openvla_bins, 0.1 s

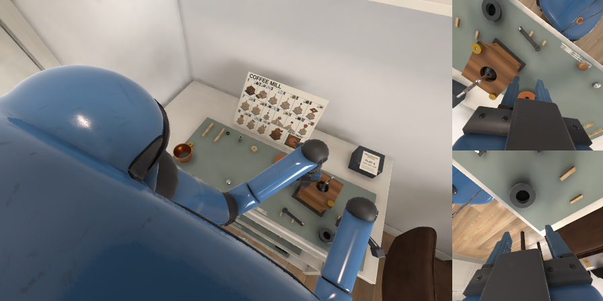R 433 340 699, 18 75 64, 87 -43 25, 72. L 280 128 742, 10 56 82, -98 -8 18, 35. Base. Camera 882, 0 -54 -84

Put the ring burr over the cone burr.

125 125 140 123 124 115 195 106 120 134 122 110 94 96 128 128 128
